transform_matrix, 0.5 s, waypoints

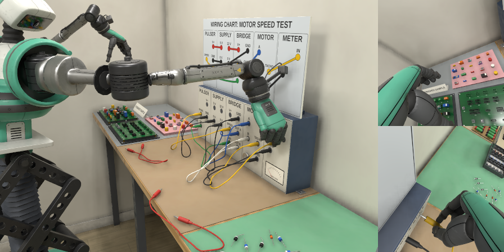R 475 -713 174, 33 24 -91, -27 -90 -33, 0, tips 16 36 124, 16 57 125, 7 45 62, -10 43 56, -22 42 51. L 512 113 353, 0 0 -100, -100 0 0, 96, tips 15 12 123, 21 -106 124, 4 -106 125, -13 -107 122, -28 -104 102. Base. Camera -320 -1164 510, 67 67 -31, 70 -71 -1
right matrix: 0.905 -0.266 0.331 0.475 -0.354 -0.904 0.240 -0.713 0.236 -0.335 -0.912 0.174; gripper: 0.000; thumb: 0.016 0.036 0.124; index: 0.016 0.057 0.125; middle: 0.007 0.045 0.062; ring: -0.010 0.043 0.056; little: -0.022 0.042 0.051
left matrix: 0.000 -1.000 0.002 0.512 -1.000 0.000 -0.003 0.113 0.003 -0.002 -1.000 0.353; gripper: 0.096; thumb: 0.015 0.012 0.123; index: 0.021 -0.106 0.124; middle: 0.004 -0.106 0.125; ring: -0.013 -0.107 0.122; little: -0.028 -0.104 0.102
base: 0.000 0.000 0.000

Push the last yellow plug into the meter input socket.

right matrix: 0.908 -0.261 0.327 0.477 -0.349 -0.904 0.248 -0.714 0.231 -0.339 -0.912 0.174; thumb: 0.016 0.046 0.121; index: 0.018 0.049 0.122; little: -0.022 0.042 0.050
left matrix: 0.000 -1.000 0.000 0.512 -1.000 0.000 -0.001 0.112 0.001 0.000 -1.000 0.353
base: 0.001 0.000 0.001
